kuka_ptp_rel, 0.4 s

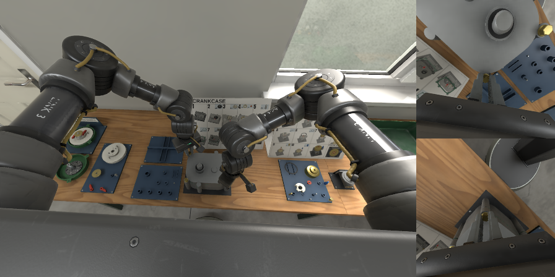R joints 82 4 -116 121 -70 -20 150, 333 -73 115, 0 0 -100, -82 58 0, 12. L joints 92 10 -126 101 -55 -5 -146, 462 109 115, 0 0 -100, -57 82 0, 12. Torso joints 867. Base. Head 3 56. Camera 122 3 743, 56 3 -83, 5 -100 0

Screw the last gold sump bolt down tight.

R: PTP_REL {A1 0.02, A2 -0.01, A3 -0.03, A4 -0.04, A5 0.05, A6 0.01, A7 -1.04}
R: GRIP(27.2)
L: PTP_REL {A1 -0.10, A2 0.16, A3 0.15, A4 -0.36, A5 0.02, A6 0.57, A7 0.09}
L: GRIP(27.2)
